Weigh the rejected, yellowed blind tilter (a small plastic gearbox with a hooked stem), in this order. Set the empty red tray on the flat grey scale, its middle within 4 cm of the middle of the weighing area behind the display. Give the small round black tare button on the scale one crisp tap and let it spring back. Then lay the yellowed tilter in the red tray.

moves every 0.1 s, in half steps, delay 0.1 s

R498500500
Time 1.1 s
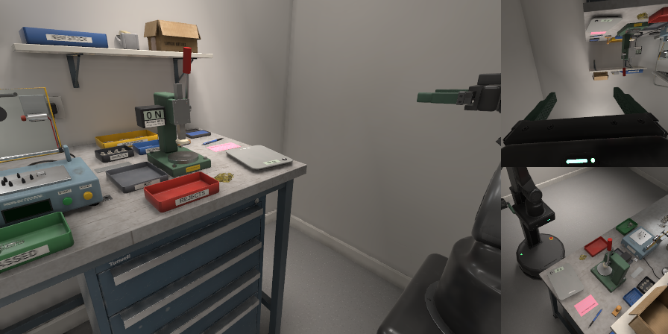C522 R605514408435507576424502435110e602432328

R490502499499496496500
R477504494497492491500
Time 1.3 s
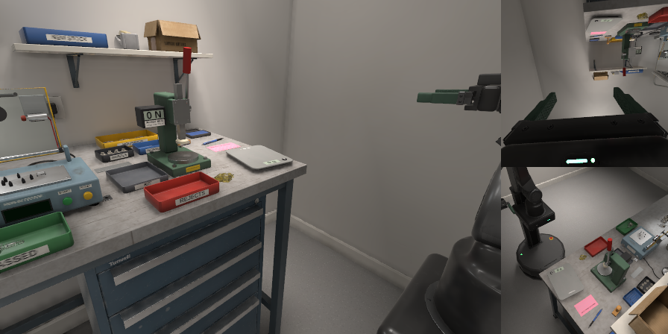C522 R604514408435508575425502434110e602432328

R457508490496486485500
R439512487493478477500
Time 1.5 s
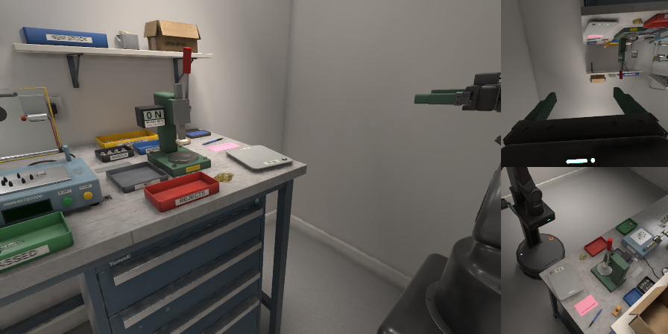C522 R601515407433511573427504432110e601431327

R423516484493468469500
R410518480495460463500
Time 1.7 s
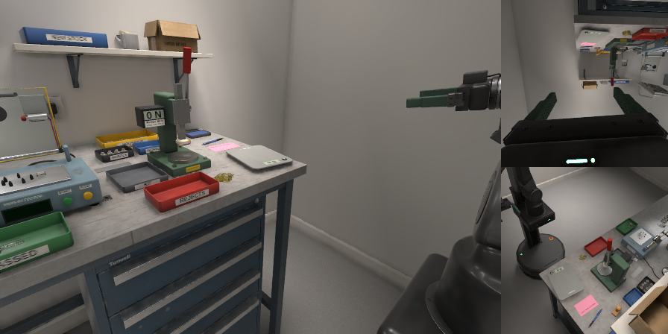C522 R594516406427520566435509425110e597431325

R406518478498456459500
R408518478500456460500
